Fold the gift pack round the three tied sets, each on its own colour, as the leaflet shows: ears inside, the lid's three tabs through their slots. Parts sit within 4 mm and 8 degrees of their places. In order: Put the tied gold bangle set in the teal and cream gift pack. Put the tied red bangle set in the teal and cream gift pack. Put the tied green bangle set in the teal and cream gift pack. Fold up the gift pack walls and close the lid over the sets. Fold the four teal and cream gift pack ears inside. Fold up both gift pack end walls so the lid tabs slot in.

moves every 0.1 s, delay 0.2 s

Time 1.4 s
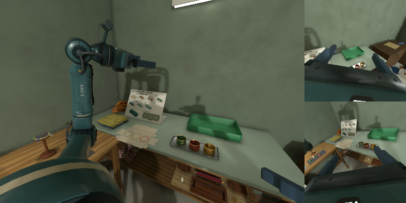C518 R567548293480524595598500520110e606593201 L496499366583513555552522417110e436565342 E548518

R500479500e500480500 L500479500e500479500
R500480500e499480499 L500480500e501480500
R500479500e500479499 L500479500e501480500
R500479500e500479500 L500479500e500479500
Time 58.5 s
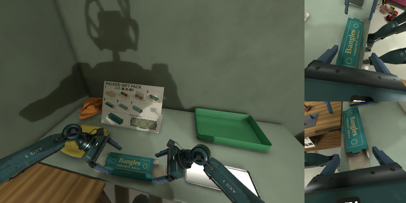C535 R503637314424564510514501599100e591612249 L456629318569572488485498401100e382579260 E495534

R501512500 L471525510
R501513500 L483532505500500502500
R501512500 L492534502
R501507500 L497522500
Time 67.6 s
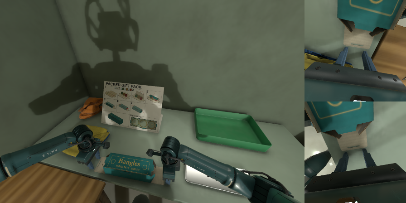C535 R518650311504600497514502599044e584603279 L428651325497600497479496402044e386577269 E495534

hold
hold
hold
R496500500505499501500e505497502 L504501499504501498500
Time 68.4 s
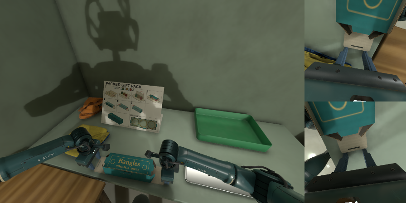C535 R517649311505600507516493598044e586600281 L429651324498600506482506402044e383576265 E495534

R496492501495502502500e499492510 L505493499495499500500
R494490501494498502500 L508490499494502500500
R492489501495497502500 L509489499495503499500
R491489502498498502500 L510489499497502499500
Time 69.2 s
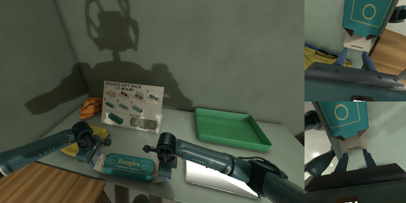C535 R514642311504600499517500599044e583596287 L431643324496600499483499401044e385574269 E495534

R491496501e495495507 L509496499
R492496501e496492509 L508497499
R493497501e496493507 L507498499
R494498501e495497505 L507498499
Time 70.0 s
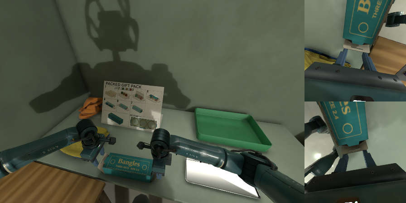C535 R508639312503600500517500599044e579594292 L438640323498600499483499401044e387575271 E495534

R493499502 L507500499
R496500501 L504500499
hold
hold
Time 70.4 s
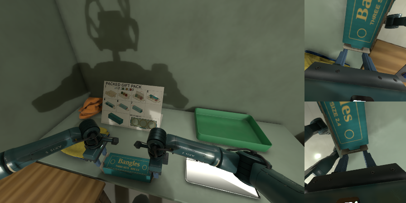C535 R505639313503600500517500599044e576594292 L441640322498600499483499401044e388575272 E495534

hold
R498500500 L502499499
R495500501500499500500 L504499499
R494500501 L505499499
R495500501 L505500499
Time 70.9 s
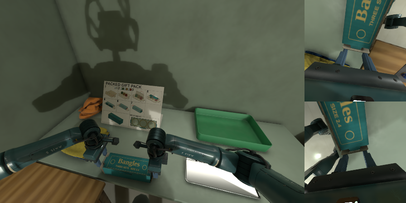C535 R504638313503600500516500599044e575594293 L441640322498600499483499401044e388576272 E495534

R495500501 L506500499
R494500501 L507500499
R500500500 L500500500
hold
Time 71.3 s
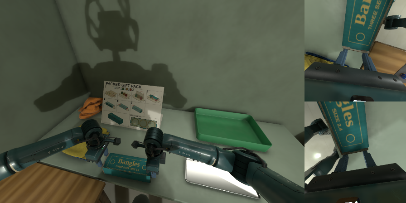C535 R503638313504600500516500599044e574593294 L442640322497600499483499401044e389576273 E495534

R500500500500500500500
hold
hold
hold
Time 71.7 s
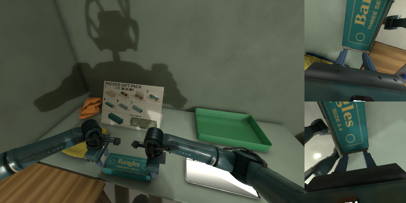C535 R503638313503600500516500599044e574593293 L442640322498600499483499401044e388576273 E495534

hold
R499500500 L501500500
R498500500 L502500500499500500500
R497500501 L503500500
R496500501 L504500500
R495500501 L505500499
R494500501 L506500499
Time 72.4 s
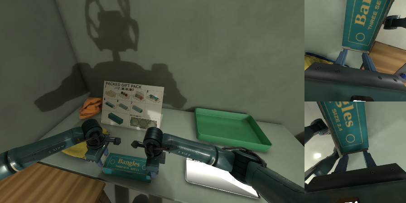C535 R503638313504600499516500599044e573593294 L442640322497600498483498401044e389576273 E495534

hold
R500500500 L500500500500500500500
hold
hold
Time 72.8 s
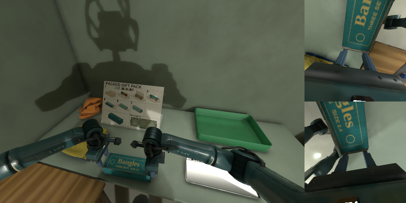C535 R503638313504600499516500599044e573593294 L443640322497600499483498401044e389576273 E495534

hold
hold
hold
L500500500500501499500
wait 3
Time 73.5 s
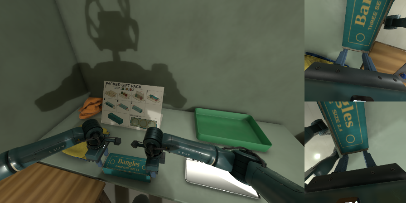C535 R503638313503600500516500599044e574593294 L443640322497600499483498402044e389576273 E495534

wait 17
R500500499 L499500500
R501500499
L499500500
R501500500 L499500500
R501500500 L498500501
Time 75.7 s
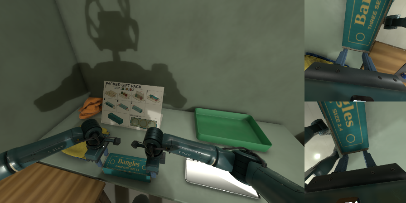C535 R503638313503600500516500599044e574593293 L442640322497600499482498402044e388576273 E495534

R501500500
R501500500 L499500500
hold
hold
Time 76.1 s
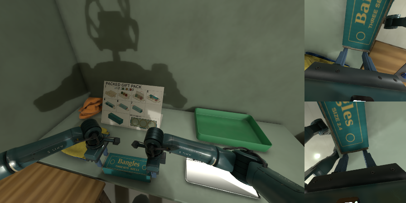C535 R503638313503600500516500599044e574593293 L442640322497600499482498402044e388576273 E495534

hold
R510496499501500503536 L490497502500499498536
R519492498501500506500 L481493504499499494500
R518490497502500510500 L482490503498500490500
R512488498502500514500 L488489502498500486500
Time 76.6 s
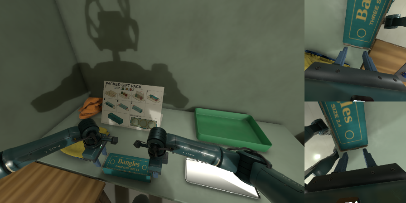C535 R507637313499600501516500599055e580593292 L438638323501600498483498401055e385574270 E495534

R510487498502500516500 L491488501498500484500
R509487499503500516500 L492487501497500483500
R508487499503500516500 L492487501497500483500
R507487499502500516500 L492487502497500484500
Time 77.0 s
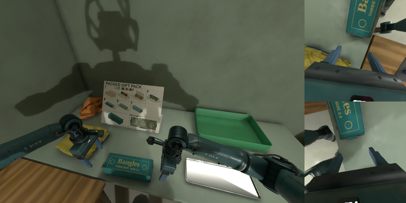C535 R512631312477597505516499599080e595591284 L433633323524597494483498401080e380571264 E495534

R508487498502500517500 L492486502497500484500
R508486498502500517500 L492486501497500483500
R508486499503500516500 L491487501497500483500
R508486499503500516500 L491486501497500484500
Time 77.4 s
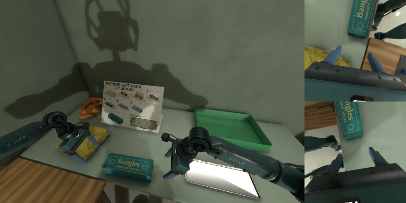C535 R515626311456589507516500599080e606589276 L430628324544589491483498401080e378570261 E495534

R508486498502500516500 L491485502498500484500
R508486498502500515500 L492486502498499485500
R505491500502500510500 L495492501498500490500
hold
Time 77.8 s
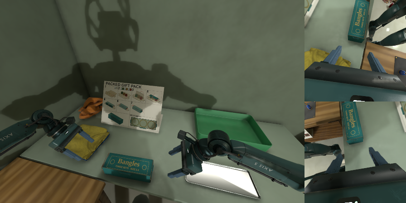C535 R519620311436576511516500599080e617583266 L426621325564576488483499401080e377570259 E495534

L501500500500500500500
R500500500
hold
hold
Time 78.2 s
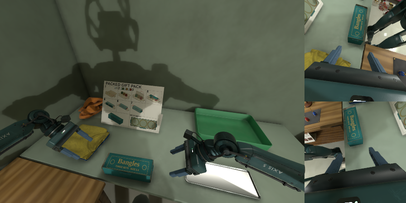C535 R520619311432572512516499599080e620581262 L425620325569572487483499401080e377571259 E495534

hold
hold
hold
hold
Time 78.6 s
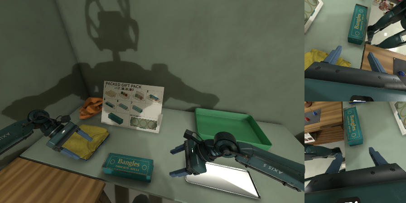C535 R520619311432572512516499599080e620581262 L425620325568572487483499401080e377571259 E495534

hold
hold
hold
hold
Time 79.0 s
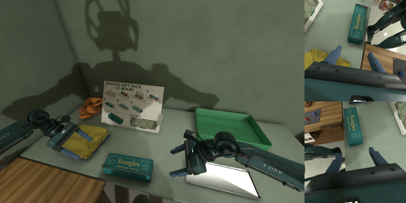C535 R520619311432572512516499599080e620581262 L425620325568572487483499401080e377571259 E495534

done
